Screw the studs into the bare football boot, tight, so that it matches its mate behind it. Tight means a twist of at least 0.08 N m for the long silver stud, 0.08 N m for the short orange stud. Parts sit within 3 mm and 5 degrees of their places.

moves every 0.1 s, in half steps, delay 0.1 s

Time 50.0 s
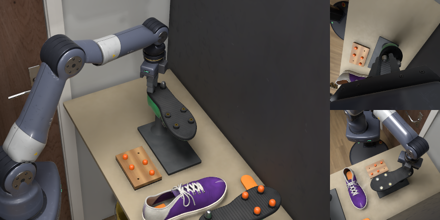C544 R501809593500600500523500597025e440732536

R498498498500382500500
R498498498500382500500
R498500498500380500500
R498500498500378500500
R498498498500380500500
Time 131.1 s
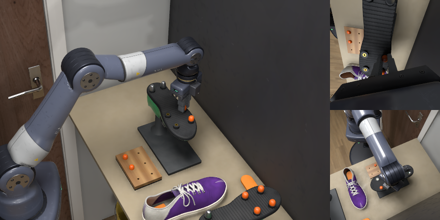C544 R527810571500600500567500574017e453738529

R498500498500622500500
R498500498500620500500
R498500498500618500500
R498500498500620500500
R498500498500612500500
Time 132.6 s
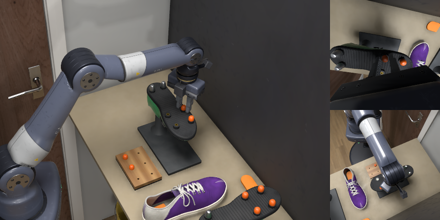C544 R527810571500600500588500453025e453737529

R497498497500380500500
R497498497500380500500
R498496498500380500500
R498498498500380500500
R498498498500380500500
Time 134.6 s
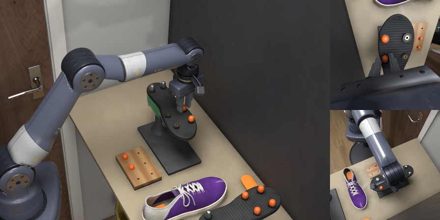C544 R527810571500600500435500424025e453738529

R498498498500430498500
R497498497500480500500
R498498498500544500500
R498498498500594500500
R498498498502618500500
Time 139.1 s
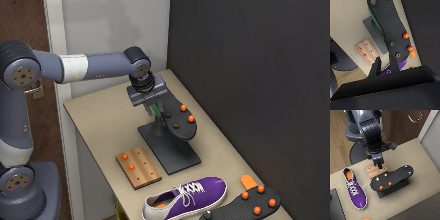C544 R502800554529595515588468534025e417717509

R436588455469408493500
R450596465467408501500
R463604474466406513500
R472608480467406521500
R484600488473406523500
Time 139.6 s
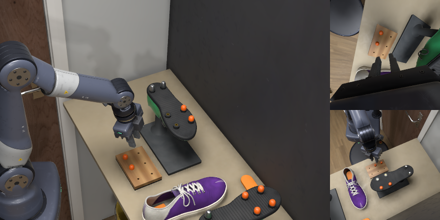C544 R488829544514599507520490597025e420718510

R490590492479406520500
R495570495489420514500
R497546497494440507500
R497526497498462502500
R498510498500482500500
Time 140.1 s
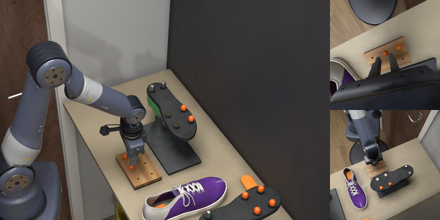C544 R486845544500600500459500591025e434723517

R498502498500492500500
R500500500500498500500
hold
hold
hold
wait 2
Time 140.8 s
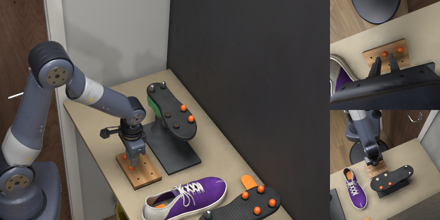C544 R486846544500600500454500589025e435724518

R498510498
R498522498
R498530498
R498530498
R500522498
R500512498500500500475
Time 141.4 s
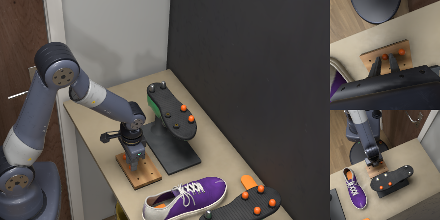C544 R486852543500600500454500589025e439726519

hold
hold
hold
hold
hold
R498492500500488500500
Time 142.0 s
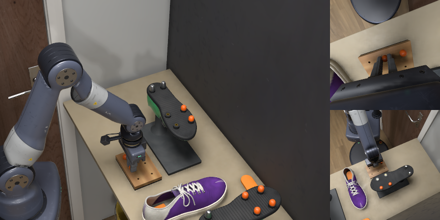C544 R486854543500600500454500589016e441727520

R498480500500472498500
R500454498501444494500
R500430498503420488500
R504414499505408475500
R508408500506406464500
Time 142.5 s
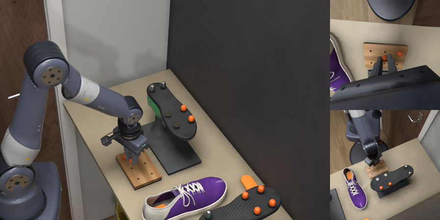C544 R487840544510599505414506551016e428720514

R514404501500404461500
R522404505492406463500
R529410506483408474500
R537414508477410485500
R548418513473408492500
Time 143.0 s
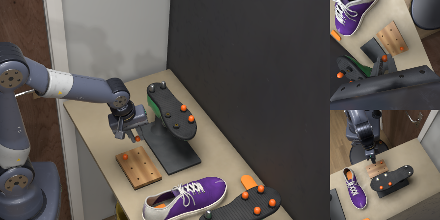C544 R492817545528595514408531474016e411716505

R558424515469408500500
R568436517469408510500
R578450519469408520500
R580470519475408523500
R574490518481410521500
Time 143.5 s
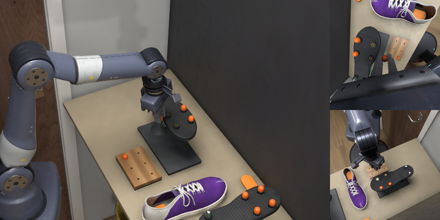C544 R510799550511599505462509408016e425719511

R552508513489422514500
R533518509494436507500
R516514503500462502500
R504508499500480500500
R498502498500492498500
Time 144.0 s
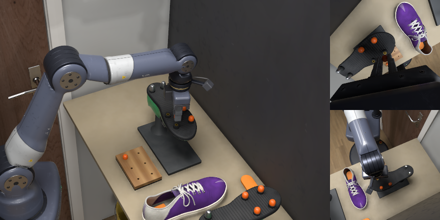C544 R521802553500600500518500402016e444728519

hold
hold
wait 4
R498506498
R498516498
R498522498
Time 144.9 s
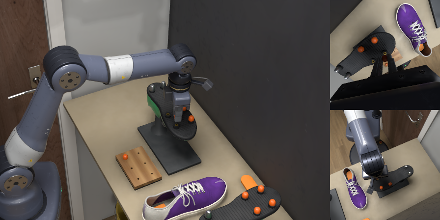C544 R521802553501600500519500402016e444728519

R498524500
R498520500
R498516498
R498510498
R498504498500508500500
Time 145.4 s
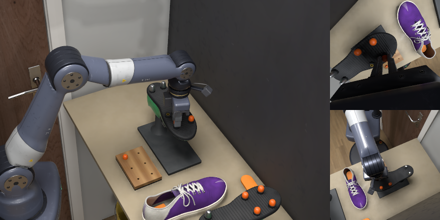C544 R521808553501600500519500402016e445729519

R498502498500546500500
R498502498500588500500
R498502498500606500500
R498502498500614500500
R498502498500614500500
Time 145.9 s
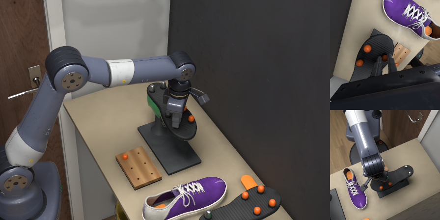C544 R521809553501600500467500406016e445729519

R498502498500614500500
R498502498500614500500
R498502498502614500500
R498502498502612500500
R498502498500612500500
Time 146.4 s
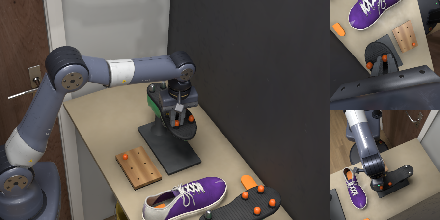C544 R521809553501600500402501482016e445729519

R498500498500614500500
R498500498500614500500
R498500498500612500500
R498500498500612500500
R498500498500610500500
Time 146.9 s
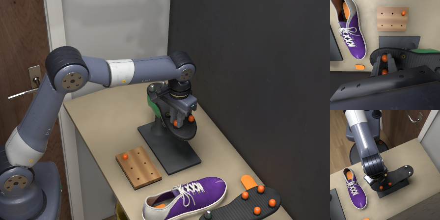C544 R521809553501600500435500576016e445729519

R498500498500610500500
R498500498500610500500
R498500498500612500500
R498500498500610500500
R498500498500610500500
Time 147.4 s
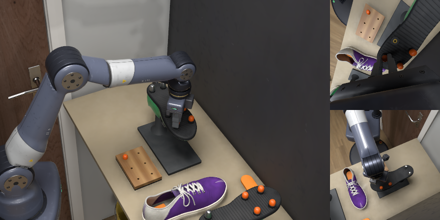C544 R521809553500600500542500591016e445729519

R498500498500614500500
R498500498500614500500
R498500498500612500500
R498500498500610500500
R498500498500612500500
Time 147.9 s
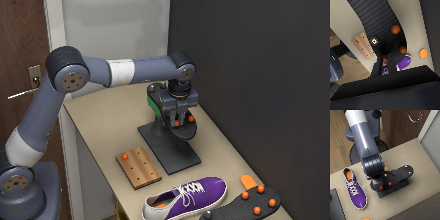C544 R521809553500600500598500519016e445729519

R498500498500612500500
R498500498500610500500
R498500498500604500500
R498500498500566500500
R498500498500524500500
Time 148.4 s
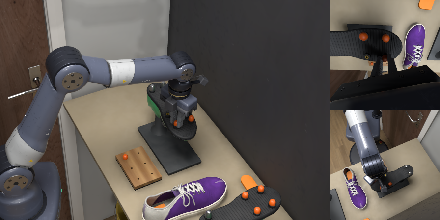C544 R521809553500600500568500426016e445729519

hold
hold
R498500498500500500510
R498500498500494500509
R498500498500452500500
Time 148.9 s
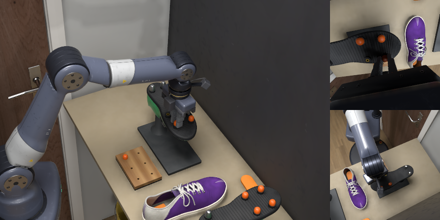C544 R521809553500600500559500419017e445729519

R498498498500406500500
R498496500500386500500
R498496500500380500500
R498498498502378500500
R498498498502380500500
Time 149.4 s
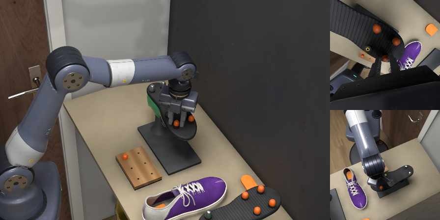C544 R521809553500600499599500486025e445729519

R498498498500380498500
R498498498500378498500
R498498498500380500500
R498500498500378500500
R498500500500380500500
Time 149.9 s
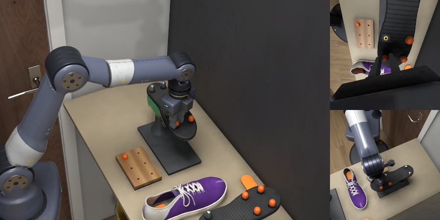C544 R521809553501600500545500589025e445729519

R498498498500380500500
R498498498500380500500
R498498498500378500500
R498498498500378500500
R498500498500380500500
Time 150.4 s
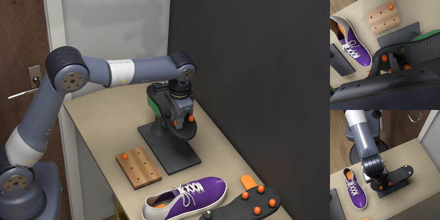C544 R521809553500600500440500580025e445729519

R498500498500378500500
R498498500500380500500
R498498500500382500500
R498498498500380498500
R498498498500380498500
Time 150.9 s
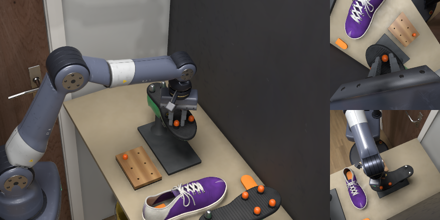C544 R521809553500600500400500491025e445729519

R498498498500388500475
R498500498500428500500
R498500498500480500500
R498498498500544500500
R498498498500594500500
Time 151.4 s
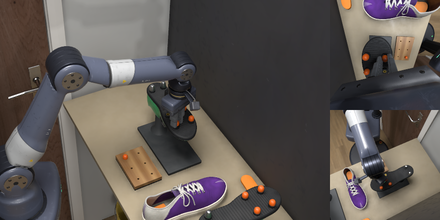C544 R521809553500600500433500426017e445729519

R498498498500618500500
R498498498500618500500
R498498498500620500500
R498498498500618500500
R498498498500622500500
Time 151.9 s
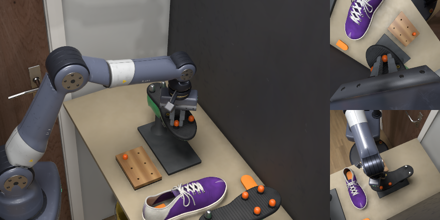C544 R521809553500600500401500516017e445729519

R498498498500622500500
R498498498500622500500
R498498498500620500500
R498498498500622500500
R498498498500618500500
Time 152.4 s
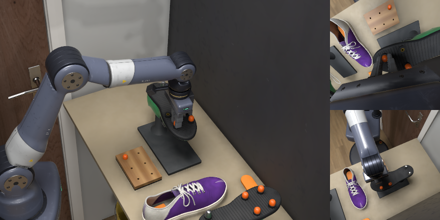C544 R521809553500600500473500596017e445729519

R498500498500622500500
R498500498500620500500
R498500498500618500500
R498500498500618500500
R498500498500620500500
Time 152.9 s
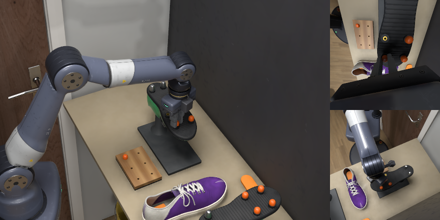C544 R521809553501600500575500567017e445729519

R498500498500620500500
R498500498500620500500
R498500498500620500500
R498500498500620500500
R498500498500612500500
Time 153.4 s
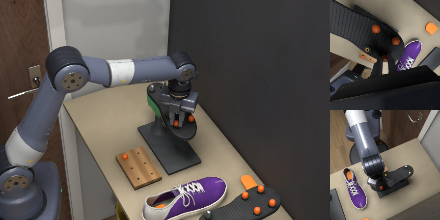C544 R521809553500600500592500462017e445729519

R498500498500572500500
R498500498500526500500
hold
hold
R498500498500500500510
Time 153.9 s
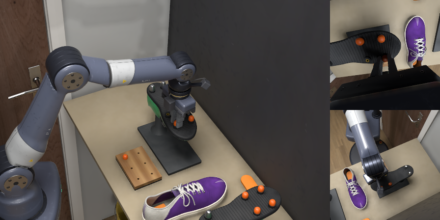C544 R521809553500600500559500419017e445729519

R498500498500492500508
R498498498500452500500
R498498498500406500500
R498498500502384500500
R498498500502380500500
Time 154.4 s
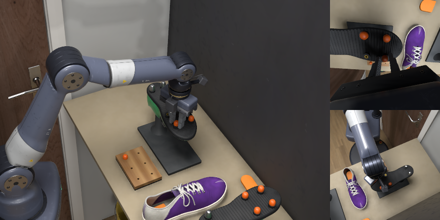C544 R521809553500600500584499445025e445729519

R498498498500378500500
R498498498500382498500
R498498498500380500500
R498498498500378500500
R498498498500380500500
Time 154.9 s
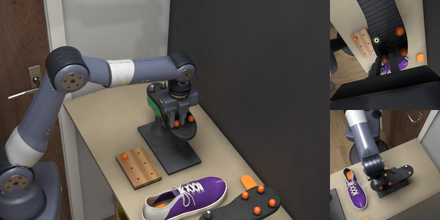C544 R521809553500600500580500560025e445729519

R498498498500378500500
R498498498500378500500
R498500500500380500500
R498500500500380500500
R498498498500380500500
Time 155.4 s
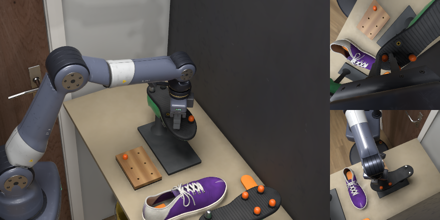C544 R521809553501600500491500600025e445729519

R498498498500380500500
R498498498500380500500
R498498498500378500500
R498498498500380500500
R498498498500382500500
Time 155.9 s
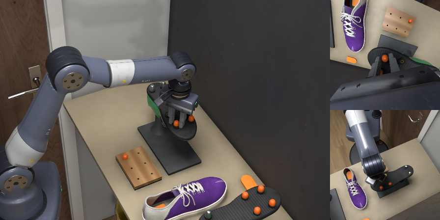C544 R521809553500600500406500534025e445729519

R498500498500380500500
R498500498500378500500
R498498500500388500475
R498498500500428500500
R498498498500480500500
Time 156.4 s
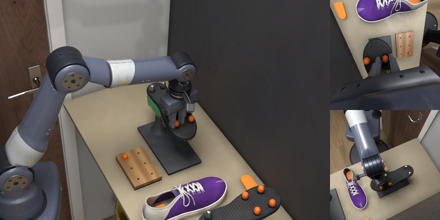C544 R521809553500600500426500432025e445729519

R498500498500544498500
R498500498500596498500
R498500498500618500500
R498500498500620500500
R498500498500622500500
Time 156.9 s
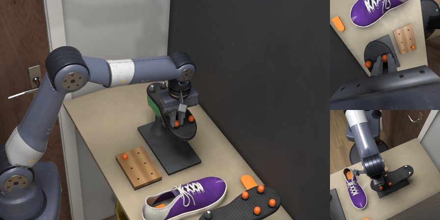C544 R521809553500600500404500472016e445729519

R498500498500620500500
R498500498500620500500
R498500498500620500500
R498500498500620500500
R498500498500620500500
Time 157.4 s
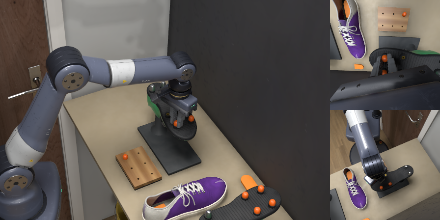C544 R521809553500600500433500574016e445729519

R498500498500618500500
R498500498500622500500
R498500498500622500500
R498500498500622500500
R498500498500618500500
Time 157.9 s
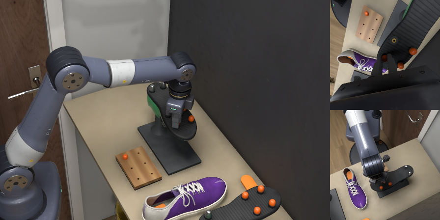C544 R521809553500600500539500592016e445729519

R498500498500618500500
R498500498500620500500
R498500498500620500500
R498500498500622500500
R498500498500620500500
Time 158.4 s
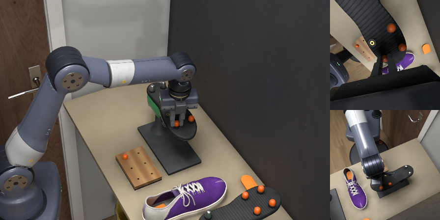C544 R521809553500600500600500505016e445729519

R498500498500620500500
R498500498500610500500
R498500498500570500500
R498500498500526500500
hold
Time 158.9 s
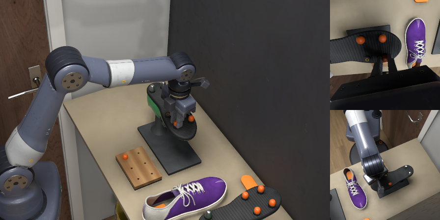C544 R521809553501600500560500420016e445729519

hold
R498500498500500500510
R498500498500494500509
R498500498500452500500
R498498500500406500500
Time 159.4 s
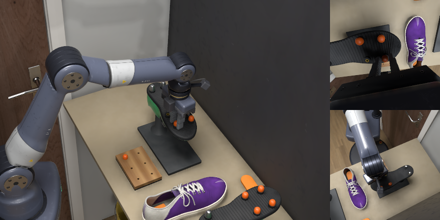C544 R521810553500600500561500420025e445729519

R498498500500384500500
R498498498500382500500
R498498498500378500500
R498498498500380500500
R498498498500378500500
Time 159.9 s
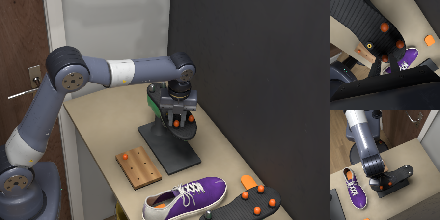C544 R521810553500600500600500508025e445729519

R498498498500380500500
R498498498500382500500
R498498500500378500500
R498498500500378500500
R498498498500382500500
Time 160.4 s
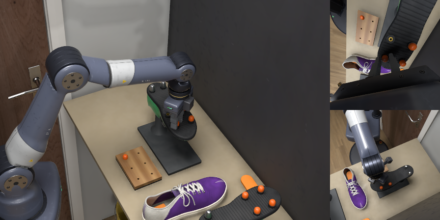C544 R521809553501600500535500594025e445729519

R498500498500378500500
R498500498500382500500
R498498498500378500500
R498498498500380500500
R498498498500380500500
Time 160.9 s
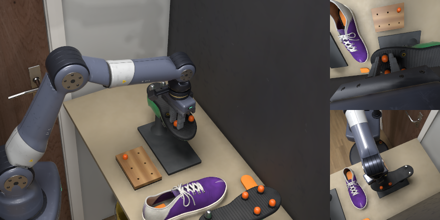C544 R521810553501600500431500572025e445729519

R498498498500380500500
R498498498500382500500
R498500500500380500500
R498500500500380500500
R498498498500382500500
